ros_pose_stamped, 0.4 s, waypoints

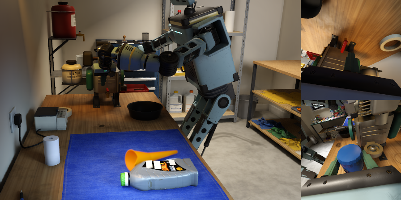R 500 -184 945, -13 93 -35, 99 13 0, 63. L 617 228 952, 8 -49 -87, 99 16 0, 0. Base. Camera 685 1890 1353, -19 -94 -29, -98 19 2
right_pose: {position: {x: 0.4997, y: -0.1841, z: 0.9452}, orientation: {x: -0.540, y: -0.618, z: -0.377, w: 0.431}}
right_gripper: {position: 0.0634}
left_pose: {position: {x: 0.6169, y: 0.2279, z: 0.9525}, orientation: {x: 0.625, y: 0.737, z: -0.168, w: 0.195}}
left_gripper: {position: 0.0000}
base: {forward: 0.0000, left: 0.0000, turn_left: 0.000}

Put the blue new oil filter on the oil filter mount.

right_pose: {position: {x: 0.5767, y: -0.2015, z: 0.9517}, orientation: {x: -0.560, y: -0.599, z: -0.391, w: 0.418}}
right_gripper: {position: 0.0535}
left_pose: {position: {x: 0.6170, y: 0.2280, z: 0.9524}, orientation: {x: 0.625, y: 0.737, z: -0.169, w: 0.195}}
base: {forward: -0.0002, left: 0.0000, turn_left: 0.000}
